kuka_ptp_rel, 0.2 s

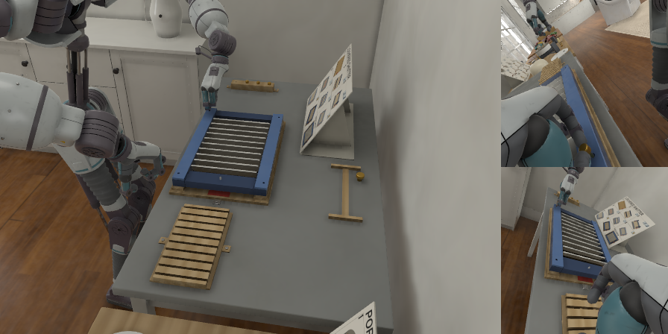R joints 73 107 -91 127 116 -40 -63, 337 -452 991, 0 0 -100, 47 88 0, 29, tips 24 24 134, 24 93 136, 9 55 93. L joints 47 73 -73 127 89 -41 -52, 354 194 869, 0 -7 -100, 1 100 -7, 0, tips 24 -43 132, 28 -71 135, 9 -56 78. Torso joints 555. Base. Camera 757 -1329 1736, -13 80 -59, 99 16 0

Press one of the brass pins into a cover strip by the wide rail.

R: GRIP(29.5)
L: PTP_REL {A1 -0.16, A2 0.09, A3 -0.05, A4 0.13, A5 -0.16, A6 0.13, A7 0.06}
L: GRIP(0.0)
L: SET_thumb({thumb_x -0.2, thumb_y 4.4, thumb_z 1.9})
L: SET_index({index_x -0.2, index_y -4.5, index_z 2.4})
